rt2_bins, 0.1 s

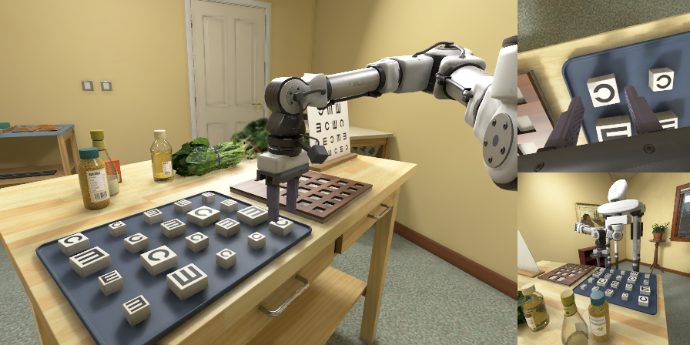R 593 4 51, 0 0 -100, -2 100 0, 51. Base. Camera 284 430 288, 63 -72 -29, -75 -66 1

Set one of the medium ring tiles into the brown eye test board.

0 128 128 125 128 128 128 137 128 128 128
